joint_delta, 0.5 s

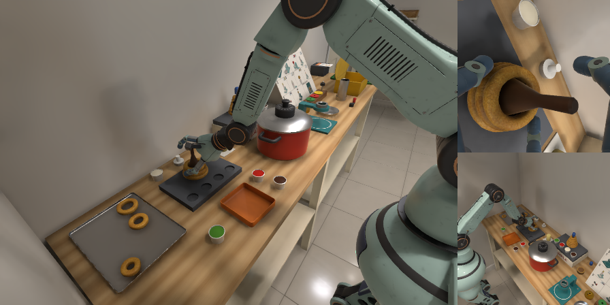R joints -3 44 110 -14 -30 69, 650 63 78, 76 16 -63, 46 -81 36, 97, tips 0 -57 147, 48 28 147, -49 29 147. Torso joints 314. Base. Camera 114 500 545, 53 -64 -55, -79 -61 -5

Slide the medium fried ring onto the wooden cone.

R501404503355580618489t500505500i496497500m505497500 B500500500
